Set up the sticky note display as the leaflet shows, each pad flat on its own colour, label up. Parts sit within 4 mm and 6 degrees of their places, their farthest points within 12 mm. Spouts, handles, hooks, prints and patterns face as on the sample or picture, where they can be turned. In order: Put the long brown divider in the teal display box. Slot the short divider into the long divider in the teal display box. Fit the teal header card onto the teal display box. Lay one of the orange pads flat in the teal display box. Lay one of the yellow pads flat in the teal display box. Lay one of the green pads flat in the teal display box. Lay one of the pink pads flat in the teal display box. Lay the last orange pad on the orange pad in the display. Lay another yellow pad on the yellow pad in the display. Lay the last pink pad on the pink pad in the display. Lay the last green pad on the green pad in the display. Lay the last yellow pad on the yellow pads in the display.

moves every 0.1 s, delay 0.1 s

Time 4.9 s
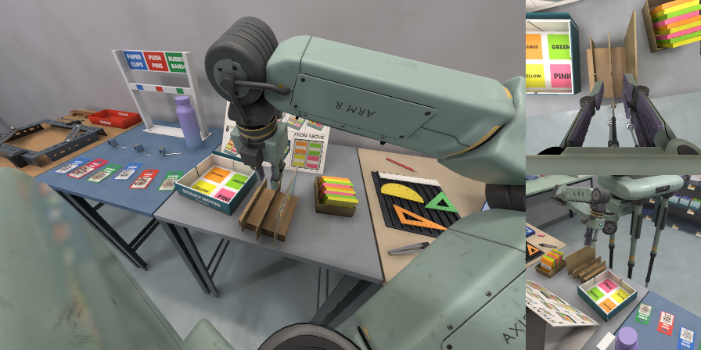C540 R504566326514595529590500456030e577530277

R499548519481495509500e506535528
R500543516484496507500e505534525
R500530511489498505500e502524517
R499513504495499503500e501511507
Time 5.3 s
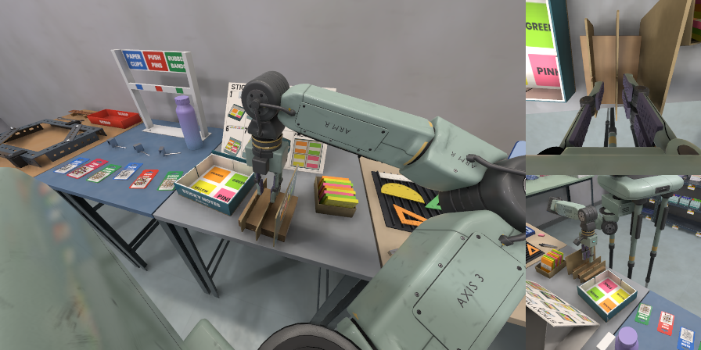C540 R504586333502600502593499462030e580543287

R499504501
hold
hold
R502507499500500500497
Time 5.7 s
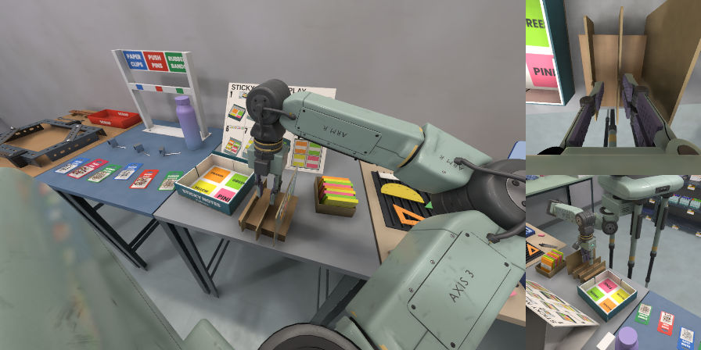C540 R504588334500600500593500463030e580546289

R504516499500500500484
R506519498
R506517498
R504510498
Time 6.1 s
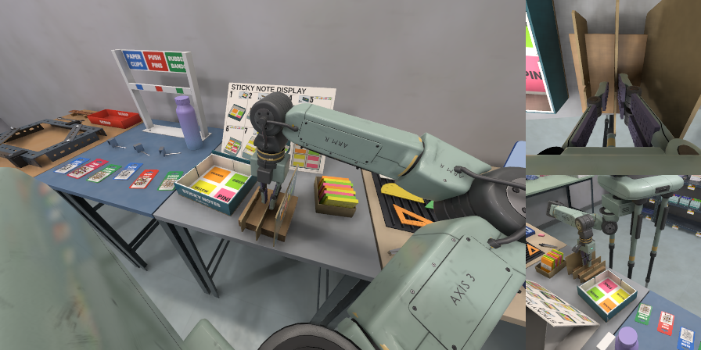C540 R506593334500600500593500463015e582548288

hold
R500500500
R500500500500500500486
hold
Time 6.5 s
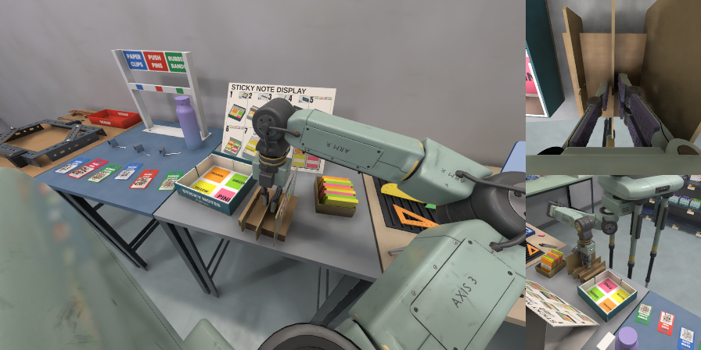C540 R507596333500600500593500463014e583550287

hold
hold
hold
hold
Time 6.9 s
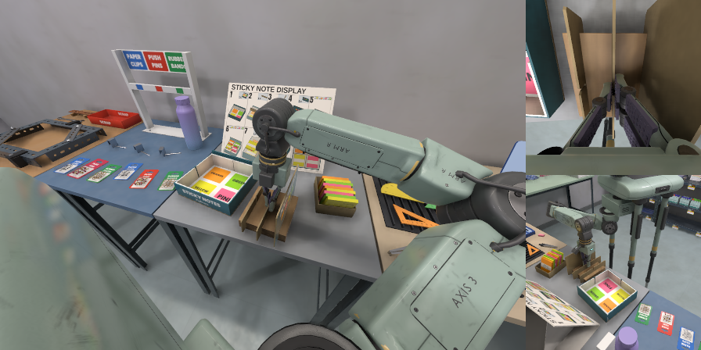C540 R507596333500600500593500463003e583550287

hold
hold
Re499493497
Re497482491
Re495474487
